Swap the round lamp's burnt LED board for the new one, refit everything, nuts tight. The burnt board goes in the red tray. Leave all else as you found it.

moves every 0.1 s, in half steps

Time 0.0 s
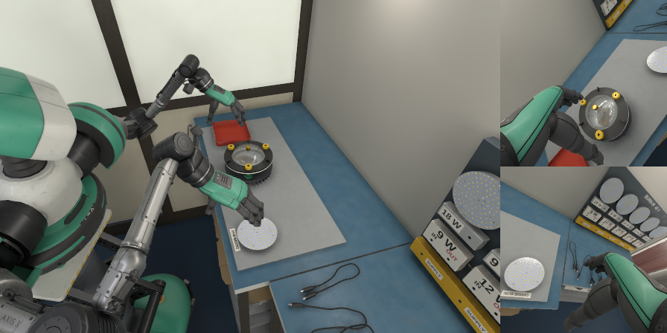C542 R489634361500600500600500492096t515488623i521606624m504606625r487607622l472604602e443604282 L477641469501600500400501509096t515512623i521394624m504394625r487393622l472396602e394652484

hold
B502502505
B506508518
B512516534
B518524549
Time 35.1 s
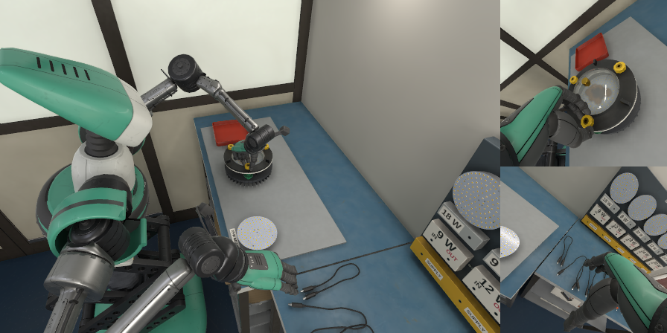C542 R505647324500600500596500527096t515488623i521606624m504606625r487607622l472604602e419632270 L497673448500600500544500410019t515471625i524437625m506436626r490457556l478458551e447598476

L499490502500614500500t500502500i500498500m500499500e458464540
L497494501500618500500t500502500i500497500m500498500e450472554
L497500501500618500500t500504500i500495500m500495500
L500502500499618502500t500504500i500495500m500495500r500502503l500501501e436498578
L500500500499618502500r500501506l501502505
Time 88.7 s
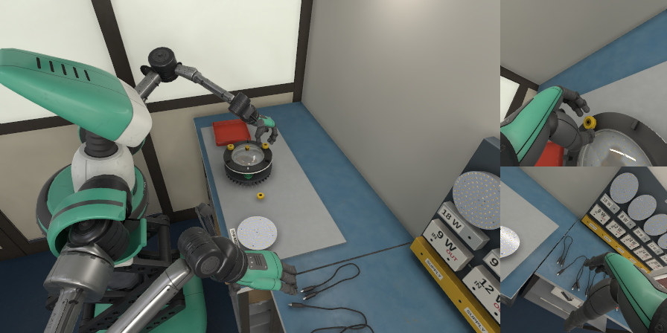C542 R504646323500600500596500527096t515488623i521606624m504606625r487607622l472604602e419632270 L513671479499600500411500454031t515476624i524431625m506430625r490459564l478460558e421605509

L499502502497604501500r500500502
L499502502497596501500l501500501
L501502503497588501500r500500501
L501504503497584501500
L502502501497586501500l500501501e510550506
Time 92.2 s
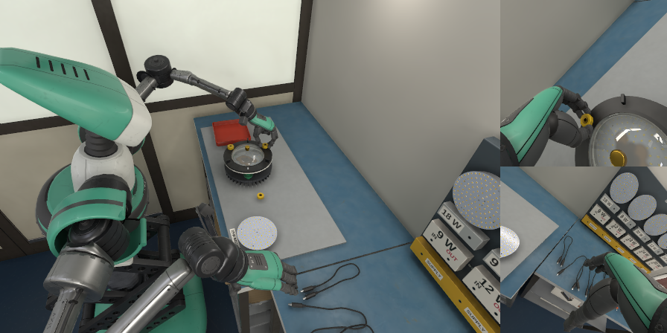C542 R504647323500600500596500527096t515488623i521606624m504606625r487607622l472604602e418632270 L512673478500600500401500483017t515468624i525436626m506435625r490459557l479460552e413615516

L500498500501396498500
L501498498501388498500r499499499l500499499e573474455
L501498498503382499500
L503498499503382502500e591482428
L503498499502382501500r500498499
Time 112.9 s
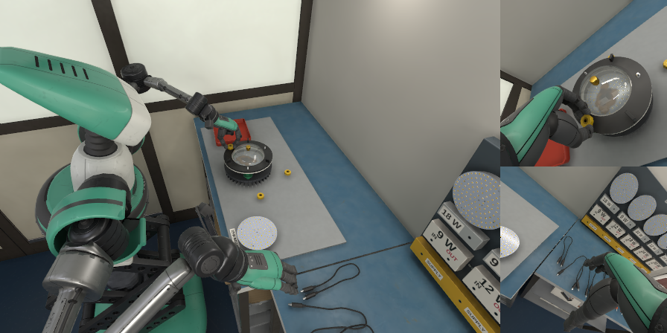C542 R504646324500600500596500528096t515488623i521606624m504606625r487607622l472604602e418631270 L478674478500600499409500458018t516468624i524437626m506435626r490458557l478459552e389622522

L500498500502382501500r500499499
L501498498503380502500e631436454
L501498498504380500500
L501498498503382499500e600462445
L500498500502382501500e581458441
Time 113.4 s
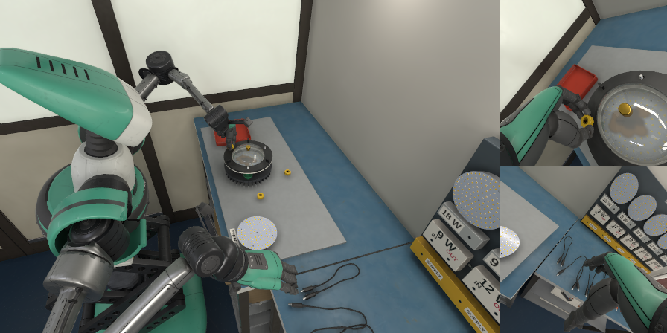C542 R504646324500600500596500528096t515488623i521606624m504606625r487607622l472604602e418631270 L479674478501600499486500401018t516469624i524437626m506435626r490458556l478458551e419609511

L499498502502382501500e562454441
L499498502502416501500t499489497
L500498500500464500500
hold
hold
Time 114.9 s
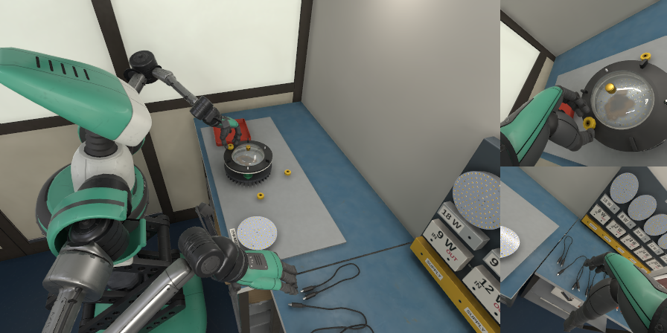C542 R504646324500600500596500528096t515488623i521606624m504606625r487607622l472604602e418631270 L479672478499600500422499438030t515475624i524431625m506430626r490460561l478460555e397614520

L498500503498610499500r500500502l501501504
L499500502498604499500l500500502
L500502500498600499500r500500502
L501502503497596501500r500500502l500500501
L501500503497596501500r500500502
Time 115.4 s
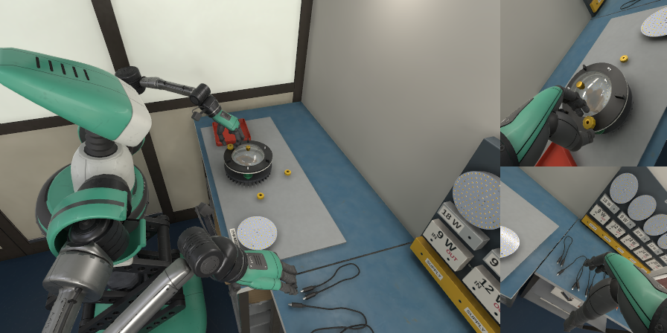C542 R504646323500600500596500527096t515488623i521606624m504606625r487607622l472604602e418631270 L479672478500600501402500521031t515476624i524431625m506430626r490460564l479461559e380627522

L501500503497596501500r500500502
L502498501497598501500
L502500501499606502500
L502500501500614500500
L500500500497618501500e600470487
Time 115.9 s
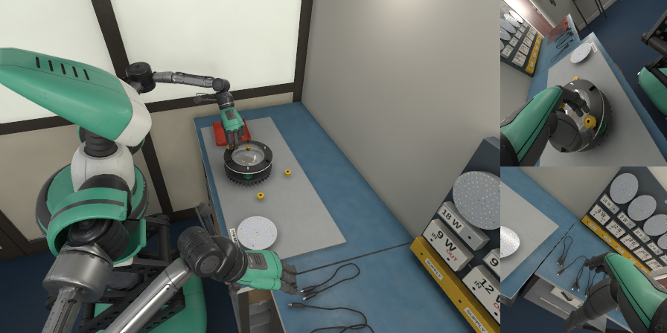C542 R504646324500600500596500528096t515488623i521606624m504606625r487607622l472604602e418631270 L479672479500600501469499595031t515476624i524430625m506430626r490460566l479461560e394623522

L500500500497620501500
L502500501500620500500
L500504500502620501500e601486462
L500506500502620501500e591478456
L499508502501618503500e577478455
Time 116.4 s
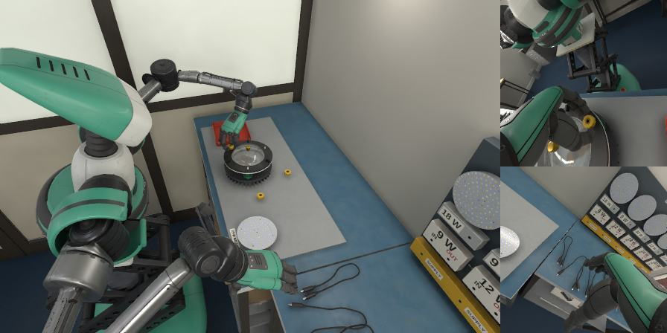C542 R504646324500600500596500527096t515488623i521606624m504606625r487607622l472604602e418631270 L479673479501600499571500570031t515476624i524430625m506430626r490460566l479461560e420617513

L499506502501584503500
L499502502502536501500
L499500502503508499500
hold
Li500501500m500502499
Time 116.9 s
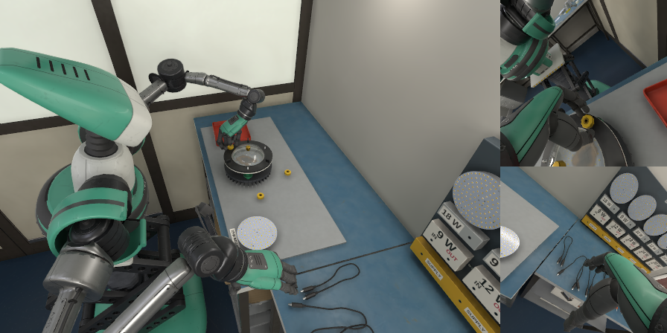C542 R504646324500600500596500528096t515488623i521606624m504606625r487607622l472604602e418631270 L479674479500600499592500539031t515476624i524430625m506430626r490460566l479461560e426616509

Lt500496500i500505500m500506499
L500498500500498500500m500505500
L499498502500496500500i500505500m500504500
L499500502500492500500t500497500i500505500m500504500
L501500503500460500500t500497500i500505500m501500500
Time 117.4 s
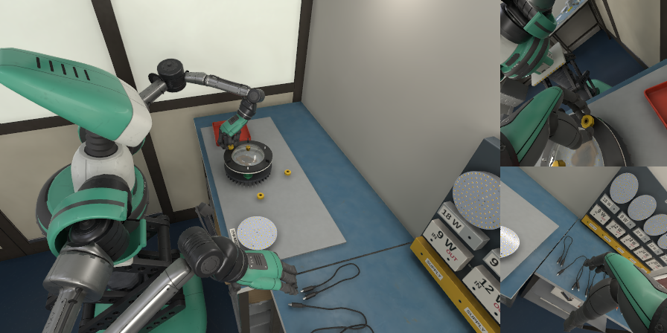C542 R504646323500600500596500528096t515488623i521606624m504606625r487607622l472604602e418631270 L479674479500600500591500541021t515472624i524436626m506435625r490460566l479461560e426616510

L502500504501416498500t500497500i500500499e453506528
L500500504501390498500i499503499m500503499
L498502503500382500500t501494498i499507498m499507498r500500498l500500498e413510542
L496502502500380500500t501488496i498509498m499509497r500500497l501500497
L496500502501380498500
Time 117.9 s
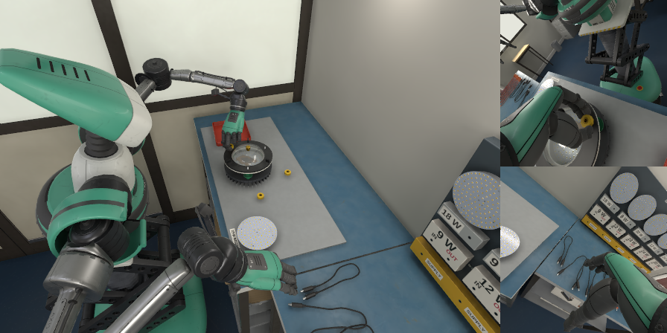C542 R504647323500600500596500527096t515488623i521606624m504606625r487607622l472604602e418632270 L478673479500600501520499598018t515469624i524437625m506435625r490460564l479461558e407619519

L496500502499380497500r500500497l501499497e388526525
Re498500499 L496502502499380497500r500500497
L497502501501386498500l500500498
L497502501501394498500t501490497i499509497r500500497l500500498
L497502501501400498500
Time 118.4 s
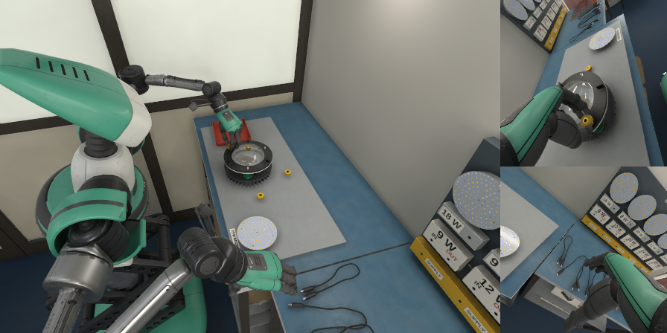C542 R504646323500600500596500527096t515488623i521606624m504606625r487607622l472604602e418632270 L478673479499600501424499565017t515468623i524436626m506435625r490460560l479460554e382627522

L498502499499402497500r500499497l500499498
L498500499501404498500
L498500499500402500500
L499500497500400500500i498508498r499499499l500499498
L499500497503396499500e574454497
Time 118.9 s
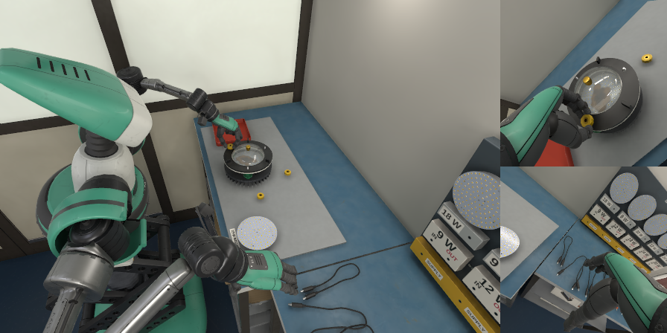C542 R504646323500600500596500527096t515488623i521606624m504606625r487607622l472604602e418632270 L478673478500600499402499481017t515469623i524437625m506435625r490459557l479459552e383626522

L499500497503390499500
L501500498503384499500r500499499e624434475
L501500498502380501500e630436460
L501498498502380501500e622448451
L501498498502380501500e607458444
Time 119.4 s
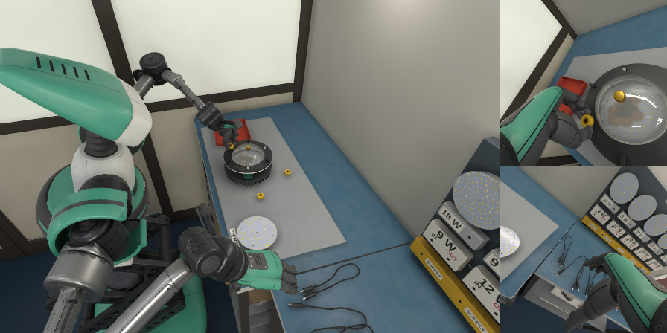C542 R504647324500600500596500528096t515488623i521606624m504606625r487607622l472604602e418631270 L478674478500600499459499409018t515469623i524437626m506436625r490458556l478458551e412611515

L501498498503382502500e589452439
L501498503503382502500e570454439
L501498503502402501500e543462454
L499498502502450501500
L499498502500486500500
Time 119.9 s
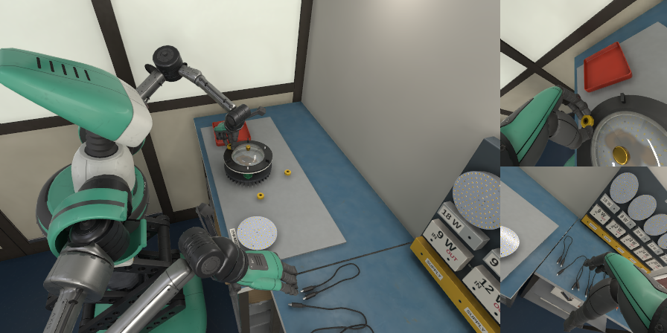C542 R504647323500600500596500528096t515488623i521606624m504606625r487607622l472604602e418632270 L479674478500600500554500416018t515469623i524437625m506436625r490458556l478458551e428602503

Lt500491498i499506498m500505498
Lt500493499i499505499m500504499
L500498500t500496499i500503499m500502499
L500496500t500499500i500501500m500501500
L500494500500524500500t500500499i500499500m500499500
L500490500500570500500t500501500i500498500m500498500
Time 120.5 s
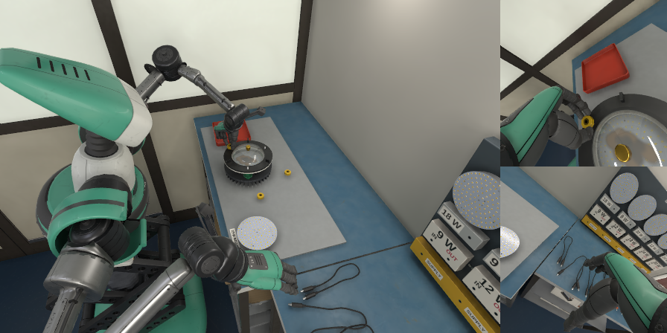C542 R504646323500600500596500528096t515488623i521606624m504606625r487607622l472604602e418632270 L479673478500600500542500409020t514471624i524437626m506435626r490458556l478458551e427602504

L500490500500604500500t500502500i500497500e445490531
L497494501500616500500t500503500i500497500m500498500e426498540
L497498501500618500500t501503500i500495500m500496500r500500503l500501504
L498500499499620502500t501503501r500501504l500501503e396558562
L499500497499620502500r500502507l501502505e385588562
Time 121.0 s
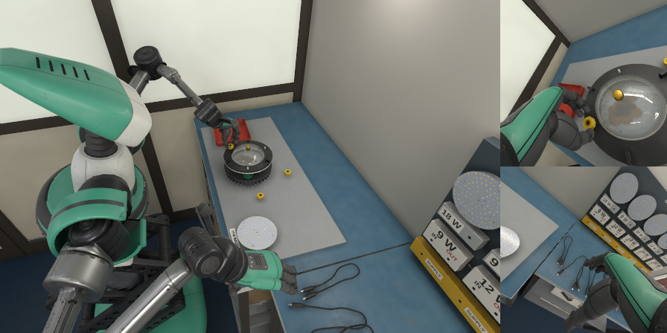C542 R504646323500600500596500528096t515488623i521606624m504606625r487607622l472604602e418631270 L479672478499600500439499421029t515475624i524431626m506430626r490458559l478459554e406606516

L497502501500618500500l500500503
L498502503500614500500r500499503l500500503
L499500502498608499500r500500502l500500502
L500500500497602501500r500500502
L501500503497598501500l500500501
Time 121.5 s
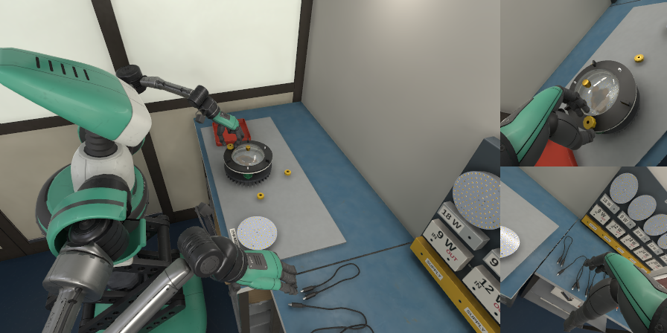C542 R504646323500600500596500527096t515488623i521606624m504606625r487607622l472604602e418631270 L479671478499600501401499510030t515476625i524431626m506430626r490459565l478460558e381626522

L501500503497596501500l500500501
L501502503497596501500r500501501
L500500500497598501500
L500500500497600501500l501500501
L502500501497608501500
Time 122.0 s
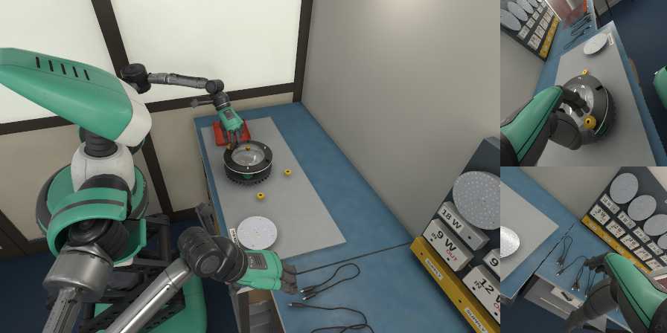C542 R504646324500600500596500528096t515488623i521606624m504606625r487607622l472604602e418631270 L479672479500600501447499585030t515476625i524431626m506430626r490460566l478460559e386624522

L502500501499616502500l501501501e594470490
L500498500499620502500
L500498500499620502500e607472472
L500504500499620502500
L500506500500620500500e595486460
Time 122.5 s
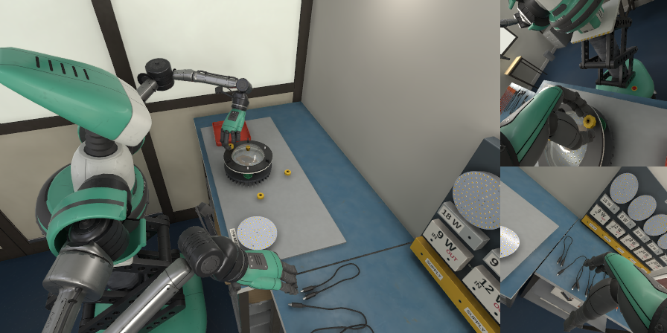C542 R504646324500600500596500528096t515488623i521606624m504606625r487607622l472604602e418631270 L479672479501600500543500590030t515476625i524431626m506430626r490460566l479461560e413618517

L500508500502620501500e584482456
L499506502502608501500e567486460
L499502502501566503500
L499502502
hold
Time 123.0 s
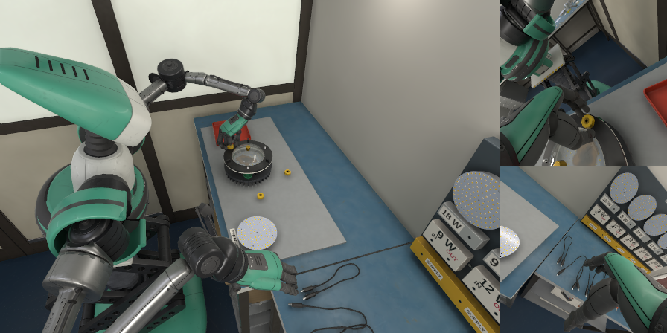C542 R504646323500600500596500528096t515488623i521606624m504606625r487607622l472604602e418631269 L479673479500600499592501539030t515476625i524431626m506430626r490460566l479461560e426616509

L499500502503500499500
hold
L500498500
hold
Lt500498500i500501500m500501500
L500500500500498500500t500493500i500506500m500505500
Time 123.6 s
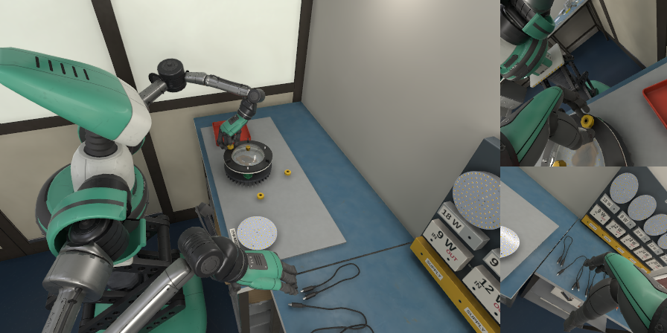C542 R504646323500600500596500528096t515488623i521606624m504606625r487607622l472604602e418631270 L479673479500600500592500538030t515476625i524431626m506430626r490460566l479461560e426616509

hold
L498500499500496500500t500494500i500506500m500506500
L498500499500494500500t500499500i499501500m500503500
L499500502500466500500t500493498i499503499m500502499l500500499
L501500503501420498500t501487496i499505498m500504498r500500497l500500498e457500526
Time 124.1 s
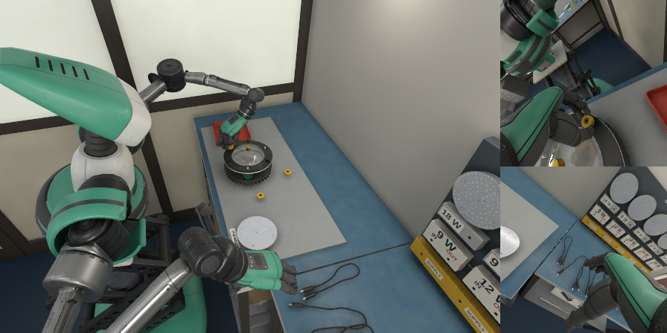C542 R504646323500600500596500528096t515488623i521606624m504606625r487607622l472604602e418631270 L479673479500600500587500549020t515471625i524436626m506435626r490460566l479461560e425616511

L500500504501392498500t502484495i499508498m500507497l501500497
L498500503500382500500i499508498r500500497
L496500502498380499500t502487496m500508497r500500497l501499497e400516541
L496500502499382497500r500500497
L495500501501382498500r500500497l500500498
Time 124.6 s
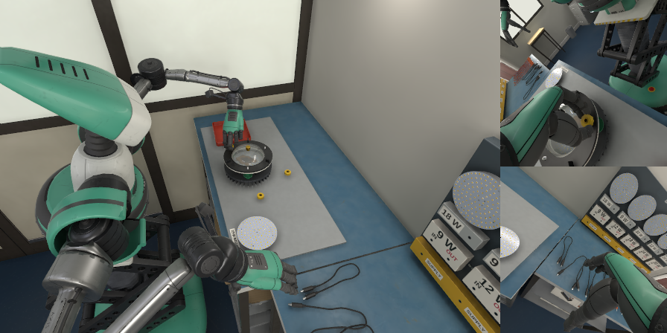C542 R504646323500600500596500528096t515488623i521606624m504606625r487607622l472604602e418631269 L478673479500600500500500600018t515468624i524436626m506434626r490460561l479460555e402619520

L496500500501380498500r500500497l500500498
L496500500501386498500
L496500500501394498500r500499498l500499498
L497500498501400498500
L498500499501402498500
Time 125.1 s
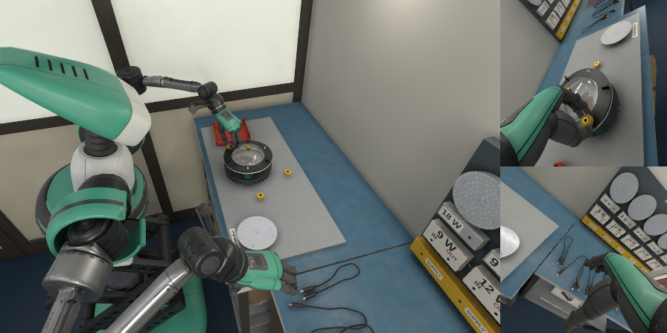C542 R504646323500600500596500527096t515488623i521606624m504606625r487607622l472604602e418631269 L478673479499600500415499552018t514468624i524436626m507434626r490460558l479460552e380627522

L499500497501404498500r500499499l500499499
L499500497503404499500
L499500497503402499500
Re499500502 L499500497503398499500r499499499l500499499e570456499
L499498497503390499500
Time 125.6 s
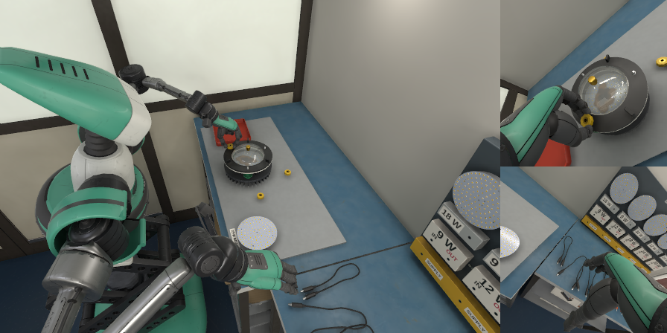C542 R504646324500600500596500528096t515488623i521606624m504606625r487607622l472604602e418631270 L478673478500600499406499465018t514468624i524436626m507434626r490459557l478458551e387624522

L501498498503384499500
L502498497502382501500t503488496r500498499e630432460
Re504504500 L501498498503380502500
L503498499503380502500e610458446
L503498499503382502500e591456440
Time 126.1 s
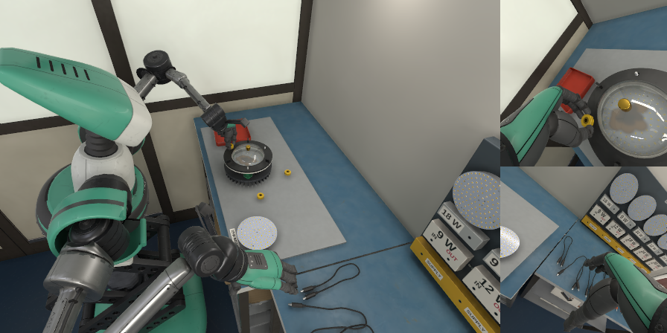C542 R504646324500600500596500528096t515488623i521606624m504606625r487607622l472604602e418632270 L478673478500600499489499401018t516469624i524436626m506435625r490457556l478458551e417609513

L502498501502382501500e570454439
L501496503502400501500e547470456
L501496503502444501500
hold
hold
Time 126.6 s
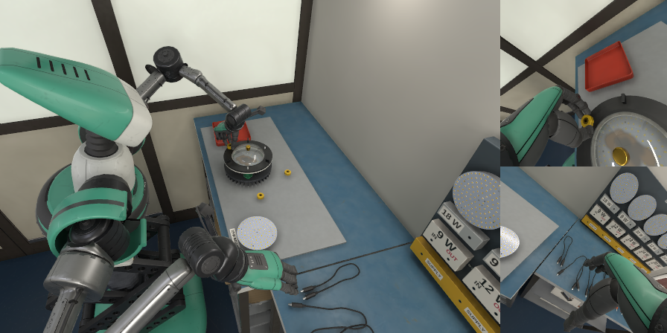C542 R504646324500600500596500528096t515488623i521606624m504606625r487607622l472604602e418632270 L479673478500600500554500416018t515469624i524437626m506435625r490457556l478458551e428603503

hold
L500496500t501491498i499504499m500504498
L500494500500508500500t500499500i500501500m500501500
L499490502500550500500t500501500i500499500m500499500
L499488502500594500500t500501500i500499500m500498500e454488524
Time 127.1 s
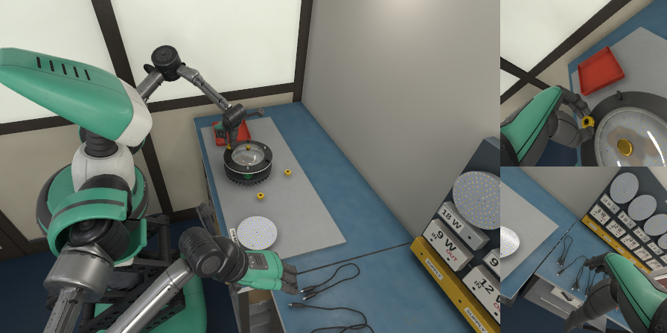C542 R505647323500600500596500528096t515488623i521606624m504606625r487607622l472604602e418632270 L479672478500600500531500405020t516471625i524436626m506435626r490457556l478458551e426602505

L498492499500614500500t500501500i500497500m500497500e432494537
L498496499499618502500t500503500i500497500m500497500e416510548
L498500499499620502500t500505500i500495500m500497500r500502504l500502503
L500500500500620500500r500501503l501503505e389570560
L498502499498618499500r500502507l501502506e381598553
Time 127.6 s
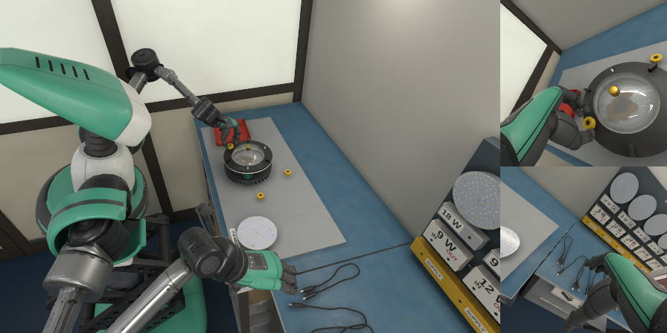C542 R504647323500600500596500528096t515488623i521606624m504606625r487607622l472604602e418632270 L479671478499600500429500430030t515475624i524430626m507430626r490458559l478460554e402609518

L499502502497616501500r500501504
L499500502500610500500r500500504l500500504
L499500502498604499500r500500502l500500502
L499500502497600501500r500500502
L501502503497596501500l500500501
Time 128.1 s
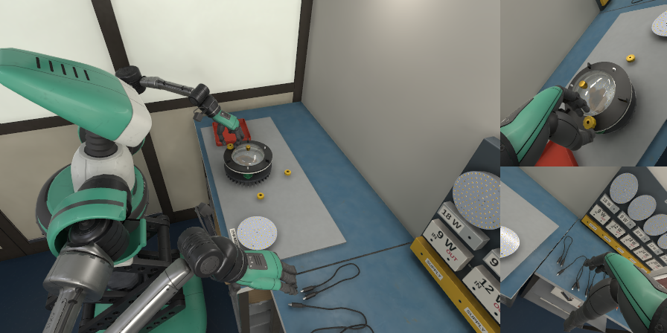C542 R504646323500600500596500527096t515488623i521606624m504606625r487607622l472604602e418632270 L478671478499600501402499521031t515476624i524430626m507430626r490459564l478461559e380627522

L502502501497596501500r500501501
L502500501497596501500r500501501
L500498500497598501500
L500500500497606501500r500500501
L500500500497614501500
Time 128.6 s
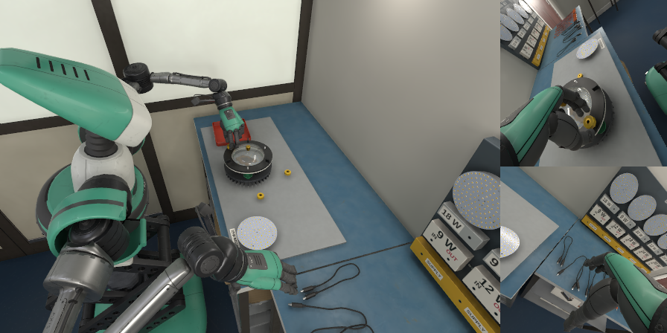C542 R504646324500600500596500527096t515488623i521606624m504606625r487607622l472604602e418632270 L479672479500600501459499591031t515476624i524430626m507430626r490460566l478461560e389624522

L502500501497618501500e601470485
L502498501499620502500
L500500500500620500500e607476468
L498506499500620500500
L500508500502620501500e590484457
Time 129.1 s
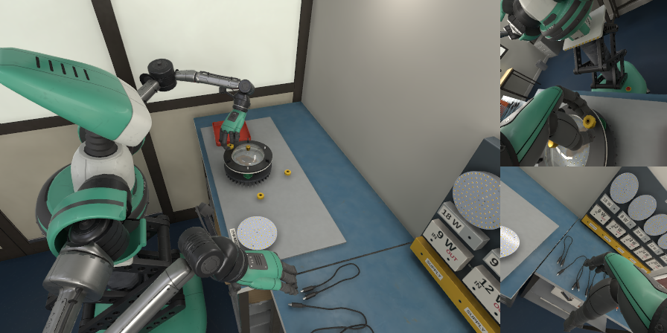C542 R504647324500600500596500527096t515488623i521606624m504606625r487607622l472604602e418632270 L479672479501600499563500578031t515476624i524430626m507430626r490460566l478461560e415618516

L500508500502618504500e577480455
L500502500502584504500
L499500502502538501500
hold
hold
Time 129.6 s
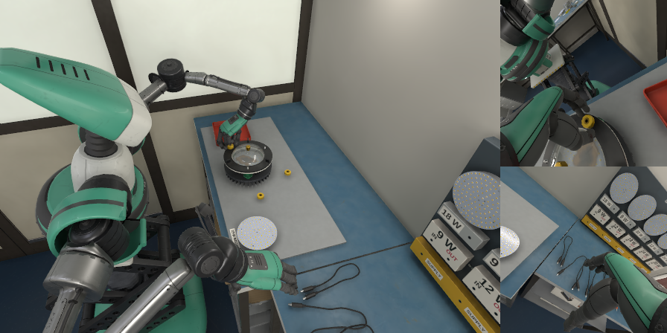C542 R504646323500600500596500528096t515488623i521606624m504606625r487607622l472604602e418632270 L479673479500600499592500538031t515476624i524430626m507430626r490460566l478461560e426616510

hold
hold
L500500500500498500500t500496500i500505500m500505500
L500500500500496500500t500495500i500507500m500506500
L499500502500494500500t500495500i500507500m500506500
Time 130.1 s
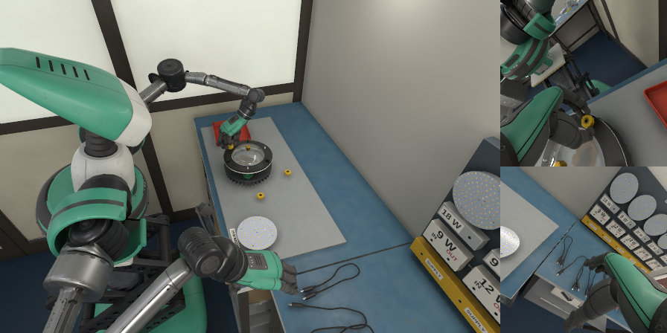C542 R504646323500600500596500528096t515488623i521606624m504606625r487607622l472604602e418632270 L479673479500600500592500540022t516472624i524435626m507435626r490460566l478461560e426616510

L499500502500486500500t499495500i500507500m500506500
L501500503501448498500m500501500
L501502503501406498500t501496498i499503498m500503498r500500499e447504532
L500502504500386500500t502491497i498506497m499506497r500500497l501500498
L498502503500382500500t503487496i498508497m499509496
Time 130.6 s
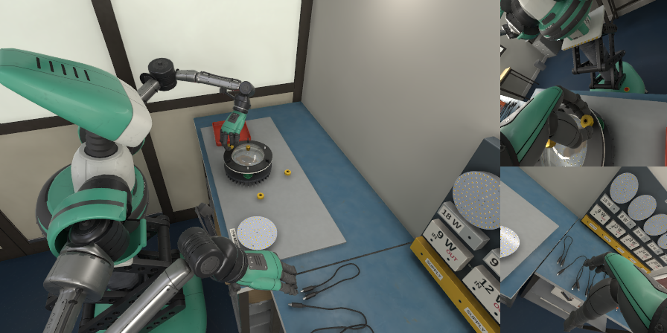C542 R504646323500600500596500527096t515488623i521606624m504606625r487607622l472604602e418632270 L478673479500600500545500589018t515469624i524437625m506435626r490460564l479461558e416617515

L498500503501380498500r500500497l501500497e393518540
L496500502501380498500r500500497
L495500501499380497500t502489497r500500497l501500498
L495502501499382497500i498509497r500500497l500500498
L496500500499388497500r500500497l500500498
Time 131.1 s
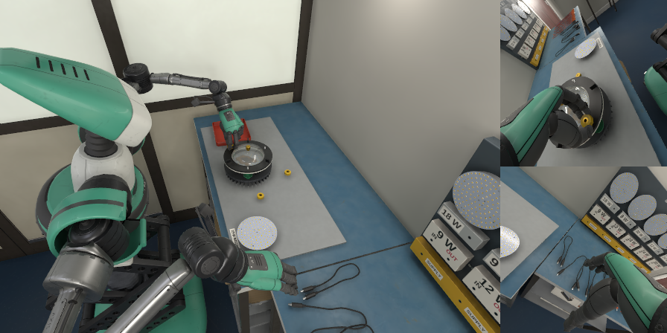C542 R504647323500600500596500527096t515488623i521606624m504606625r487607622l472604602e418632269 L478673479500600501441499581017t515469624i524437626m506436625r490460560l479460555e388624522

L496500500500396500500
L496500500500400500500r500499497l500499498
L497500498501402498500
L497500498501404498500
L497500498501402498500r499499499l500499498e526482503
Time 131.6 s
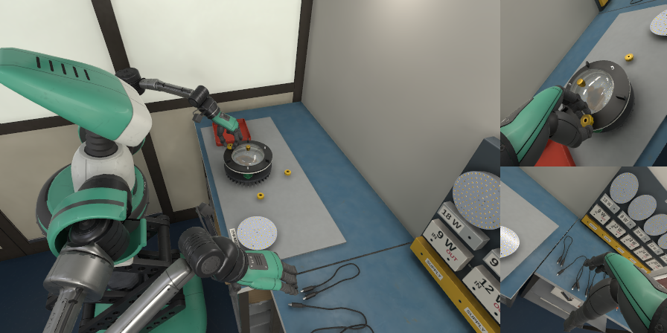C542 R504646323500600500596500527096t515488623i521606624m504606625r487607622l472604602e418632270 L478673478500600499400500503017t515468624i524437626m506436625r490459557l479459552e379628522

L498500496503400499500
L498500496503394499500
L499500497500388500500r500498499e609442485
L499498497500382500500
L499498497503380499500e627436456
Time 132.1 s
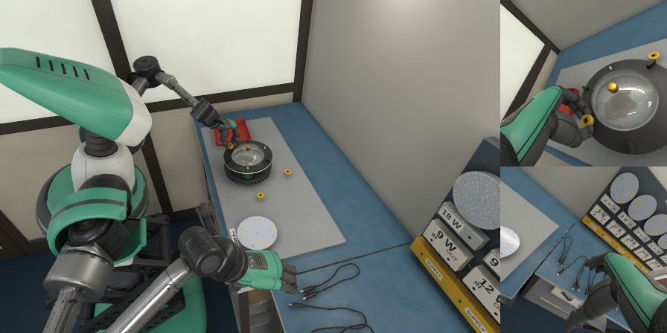C542 R504647324500600500596500528096t515488623i521606624m504606625r487607622l472604602e418632270 L478673478500600498436499423017t516469624i524437625m506436625r490457556l478459551e401616520

L502498497504380500500
L502498497503382502500e602448441
L501498498502382501500e581446436
L501494503502382501500e562454441
L501494503502416501500e536472463
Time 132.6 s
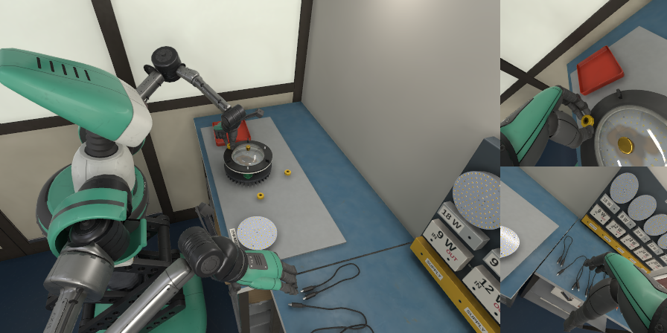C542 R504647324500600500596500527096t515488623i521606624m504606625r487607622l472604602e418632270 L479673478500600500540499408017t516469624i524437625m506437625r490457556l478459551e425603505

L500494500502464501500
L500494500500492500500
hold
L500496500t501489497i499507498m500506498
Lt500495499i499503499m500503499
L500498500t500501500i500499500m500500499
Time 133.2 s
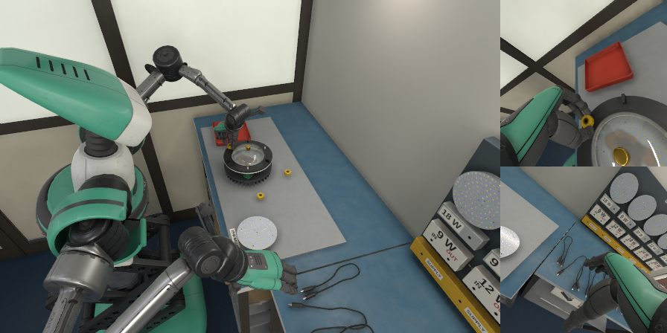C542 R504646324500600500596500528096t515488623i521606624m504606625r487607622l472604602e418632270 L479673478500600500554500416018t515470624i524437625m506436626r490457556l478459551e427602503

L500496500500534500500i500499500m500499500
L500490500500584500500t500502500i500498500m500498500e460488521
L499488502500612500500t500502500i500498500m500498500e436490534
L497494501499618502500t500504500i500496500m500497500e420506546
L497500498499618502500i500495500m500496500r500502504l500500503
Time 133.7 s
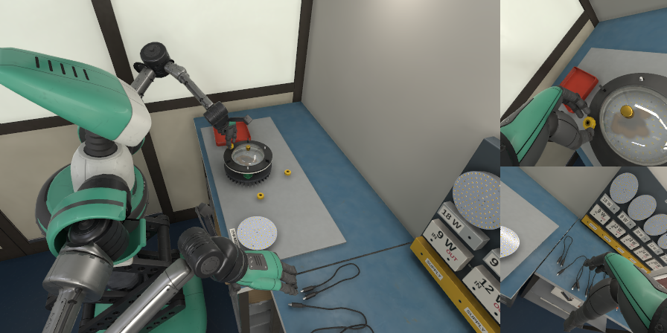C542 R504646323500600500596500528096t515488623i521606624m504606625r487607622l472604602e418631270 L479671479500600499484499401024t515473624i524434625m506433626r490457556l478459551e415601510

L498500499500618500500t500503500r500501504l500501503e394570563
L498500499500620500500r500502507l501502506e382596559
L499502502499618502500r500501504l500501503
L499502502500612500500m501500500r500500503
L499500502498606499500r500500502l500500502
